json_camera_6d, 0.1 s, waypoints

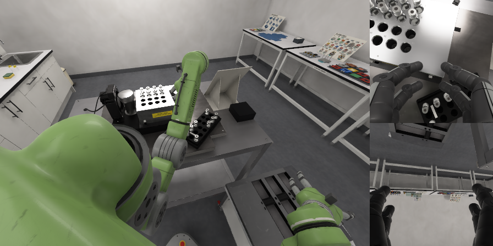R 439 240 470, 69 9 72, -53 -61 59, 126, tips 18 -74 147, 18 74 147, -18 74 147, -18 -74 147. L -24 -135 724, -24 27 93, 88 -34 33, 28, tips 18 22 147, 18 -22 147, -18 -22 147, -18 22 146. Base. Head 42 46. Camera 1683, 0 -69 -72
{"right": {"position": [0.439, 0.240, 0.470], "rotation": [-0.487, 0.787, 0.379, -0.530, -0.612, 0.587], "gripper": 0.126, "thumb": [0.018, -0.074, 0.147], "index": [0.018, 0.074, 0.147], "middle": [-0.018, 0.074, 0.147], "ring": [-0.018, -0.074, 0.147]}, "left": {"position": [-0.024, -0.135, 0.724], "rotation": [-0.405, -0.901, 0.157, 0.882, -0.339, 0.326], "gripper": 0.028, "thumb": [0.018, 0.022, 0.147], "index": [0.018, -0.022, 0.147], "middle": [-0.018, -0.022, 0.147], "ring": [-0.018, 0.022, 0.146]}, "base": [0.000, 0.000, 0.000], "head": [0.732, 0.803]}

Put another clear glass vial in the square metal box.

{"right": {"position": [0.439, 0.239, 0.470], "rotation": [-0.476, 0.795, 0.376, -0.534, -0.600, 0.596], "gripper": 0.126, "thumb": [0.018, -0.074, 0.147], "index": [0.018, 0.074, 0.147], "middle": [-0.018, 0.074, 0.147], "ring": [-0.018, -0.074, 0.147]}, "left": {"position": [0.022, -0.058, 0.742], "rotation": [-0.243, -0.946, 0.216, 0.959, -0.201, 0.199], "gripper": 0.028, "thumb": [0.018, 0.022, 0.147], "index": [0.018, -0.022, 0.146], "middle": [-0.018, -0.021, 0.146], "ring": [-0.018, 0.022, 0.146]}, "base": [0.000, 0.000, 0.001], "head": [0.727, 0.801]}
